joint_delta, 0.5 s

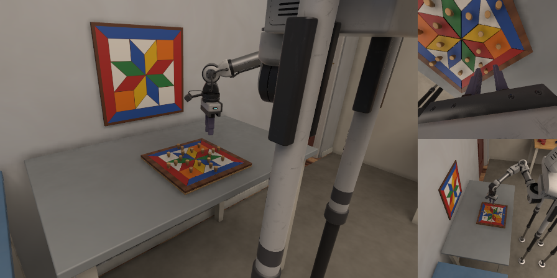R joints 75 104 -104 125 -86 71 -20, 620 -103 107, 1 0 -100, 93 -38 1, 26. Torso joints 646. Base. Camera -80 493 449, 70 -60 -38, -64 -77 3

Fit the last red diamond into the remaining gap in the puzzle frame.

R600518537403565536299500
